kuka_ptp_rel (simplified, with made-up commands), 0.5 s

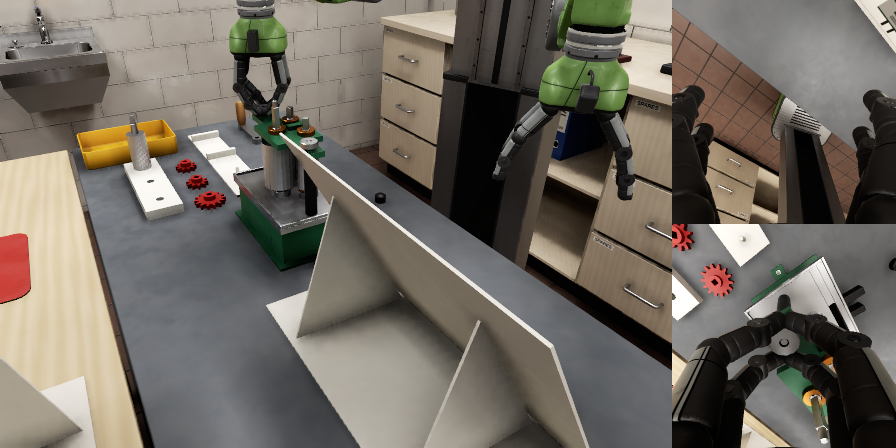R joints -5 -12 88 34 126 141 3, 518 -162 1060, 0 0 -100, -61 79 0, 0, tips 19 -5 145, 18 7 146, -18 6 146, -18 -6 147. L joints 20 -18 76 59 107 163 -165, 456 336 1059, 0 0 -100, 32 -95 0, 126, tips 18 74 147, 18 -74 147, -18 -74 147, -18 74 147. Torso joints 831. Base. Camera 1089 503 1345, -64 -56 -52, -65 76 -1

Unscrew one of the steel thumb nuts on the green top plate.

R: PTP_REL {A1 0.11, A2 -0.57, A3 7.09, A4 -10.29, A5 4.99, A6 -6.75, A7 -52.87}
L: PTP_REL {A1 -0.01, A2 0.06, A3 -0.11, A4 0.02, A5 0.04, A6 -0.04, A7 0.05}
